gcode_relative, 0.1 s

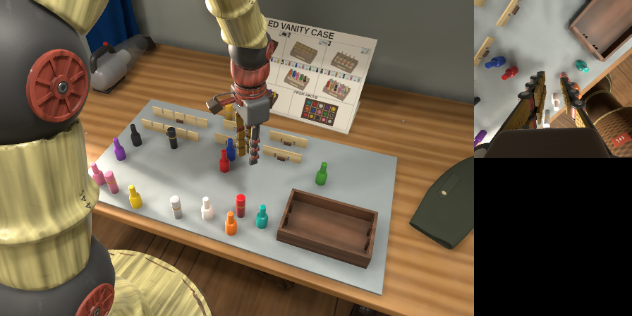R 544 15 192, 0 -1 -100, -63 -78 1, 26. Base. Camera -22 -247 820, 61 32 -72, 45 -89 -1

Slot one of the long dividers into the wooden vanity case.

G91 G1 X7.5 Y22.8 Z-5.1 A0.2 B-0.2 C-2.8 S26.5
